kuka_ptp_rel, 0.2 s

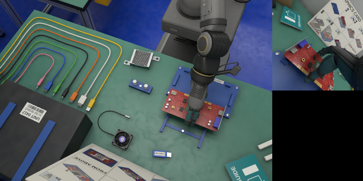R joints -10 16 12 103 -32 30 45, 532 152 43, 0 1 -100, 100 -1 0, 75, tips 13 -5 105, 20 82 105, 5 82 105. Torso joints 383. Base. Camera 845 165 801, -36 -24 -90, -41 91 -8

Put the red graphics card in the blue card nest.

PTP_REL {A1 -2.11, A2 -7.31, A3 0.27, A4 9.21, A5 -1.57, A6 -0.98, A7 4.85}
GRIP(60.6)
